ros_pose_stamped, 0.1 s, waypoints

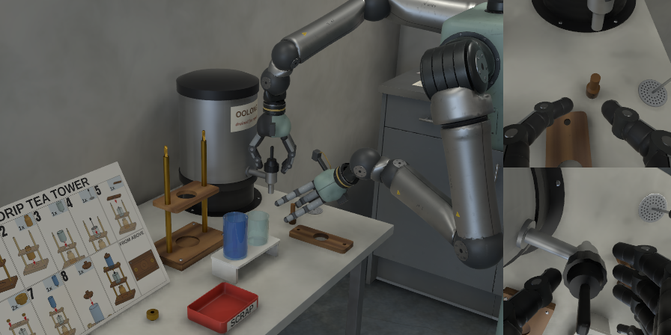R 582 47 912, 1 0 -100, -90 -44 -1, 49, tips 0 -34 145, 23 32 146, 0 33 147, -23 32 146. L 456 82 847, 73 -15 -66, -21 -98 -1, 27, tips 0 23 145, 23 -103 129, 0 -21 147, -23 -96 135. Base. Camera -279 1543 1594, 49 -79 -37, -85 -53 1
right_pose: {position: {x: 0.5818, y: 0.0466, z: 0.9121}, orientation: {x: -0.849, y: 0.528, z: -0.005, w: 0.002}}
right_gripper: {position: 0.0492}
right_thumb: {thumb_x: 0.0000, thumb_y: -0.0342, thumb_z: 0.1449}
right_index: {index_x: 0.0230, index_y: 0.0325, index_z: 0.1462}
right_middle: {middle_x: 0.0000, middle_y: 0.0327, middle_z: 0.1468}
right_ring: {ring_x: -0.0230, ring_y: 0.0325, ring_z: 0.1461}
left_pose: {position: {x: 0.4561, y: 0.0823, z: 0.8472}, orientation: {x: 0.907, y: -0.095, z: 0.408, w: 0.040}}
left_gripper: {position: 0.0267}
left_thumb: {thumb_x: 0.0000, thumb_y: 0.0232, thumb_z: 0.1447}
left_index: {index_x: 0.0230, index_y: -0.1027, index_z: 0.1289}
left_middle: {middle_x: 0.0000, middle_y: -0.0212, middle_z: 0.1468}
left_ring: {ring_x: -0.0230, ring_y: -0.0956, ring_z: 0.1351}
base: {forward: 0.0000, left: 0.0000, turn_left: 0.000}

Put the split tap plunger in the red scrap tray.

right_pose: {position: {x: 0.5828, y: 0.0463, z: 0.9114}, orientation: {x: -0.848, y: 0.530, z: -0.005, w: 0.002}}
right_gripper: {position: 0.0339}
right_thumb: {thumb_x: 0.0000, thumb_y: -0.0250, thumb_z: 0.1449}
right_index: {index_x: 0.0230, index_y: 0.0245, index_z: 0.1463}
right_middle: {middle_x: 0.0000, middle_y: 0.0234, middle_z: 0.1468}
right_ring: {ring_x: -0.0230, ring_y: 0.0245, ring_z: 0.1463}
left_pose: {position: {x: 0.4555, y: 0.0827, z: 0.8472}, orientation: {x: 0.907, y: -0.095, z: 0.408, w: 0.040}}
left_thumb: {thumb_x: 0.0000, thumb_y: 0.0234, thumb_z: 0.1446}
left_index: {index_x: 0.0230, index_y: -0.1026, index_z: 0.1287}
left_middle: {middle_x: 0.0000, middle_y: -0.0217, middle_z: 0.1468}
left_ring: {ring_x: -0.0230, ring_y: -0.0996, ring_z: 0.1315}
base: {forward: 0.0001, left: 0.0001, turn_left: 0.000}
